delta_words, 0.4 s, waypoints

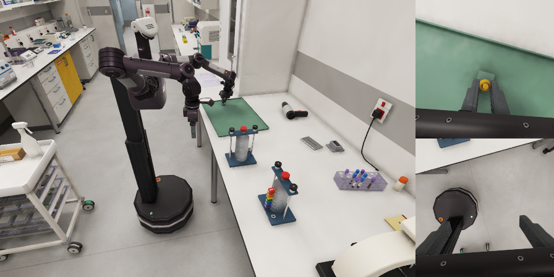R -74 586 884, 0 100 0, 4 0 -100, 110. L 135 858 1731, -16 93 34, 90 0 43, 17. Base. Camera 901, -1 59 81, 100 1 0

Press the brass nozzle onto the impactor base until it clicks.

R near 1 tipaway 0 L right 2 up 69 near 34 tipaway 0 close 17 B500500500
